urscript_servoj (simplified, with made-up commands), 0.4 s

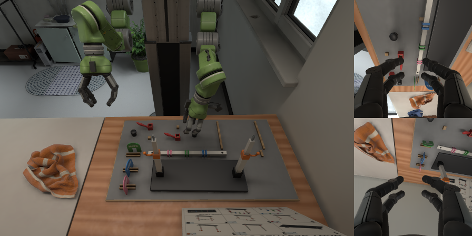R joints -1 -16 54 96 50 -135 -50, 529 -194 335, 47 -1 -88, -17 98 -10, 38, tips 18 -27 147, 18 27 147, -18 27 146, -18 -27 146. L joints -3 -6 44 69 61 -130 -125, 507 113 171, 4 -24 -97, 100 2 4, 38, tips 19 27 147, 18 -27 147, -18 -27 146, -18 27 146. Torso joints 815. Base. Camera 999 80 786, -66 -2 -75, -2 100 -2
right: servoj([-0.0158, -0.2781, 0.9446, 1.6827, 0.8668, -2.3619, -0.8709])
right: rq_move(178)
right: set_thumb([0.018, -0.027, 0.147])
right: set_index([0.018, 0.027, 0.147])
right: set_middle([-0.018, 0.027, 0.146])
right: set_ring([-0.018, -0.027, 0.146])
left: servoj([-0.0575, -0.1057, 0.7612, 1.2084, 1.0609, -2.2604, -2.1888])
left: rq_move(178)
left: set_thumb([0.019, 0.027, 0.147])
left: set_index([0.018, -0.027, 0.147])
left: set_middle([-0.018, -0.027, 0.146])
left: set_ring([-0.018, 0.027, 0.146])
set_torso([0.815])
set_base([0.000, 0.000, 0.0000])

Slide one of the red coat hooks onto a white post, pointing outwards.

right: servoj([-0.0159, -0.2769, 0.9438, 1.6818, 0.8659, -2.3611, -0.8713])
left: servoj([-0.0239, -0.1833, 0.6261, 1.2391, 1.1931, -2.0022, -2.3995])
left: set_index([0.018, -0.027, 0.146])
left: set_ring([-0.018, 0.026, 0.146])
set_base([0.000, 0.000, -0.0002])
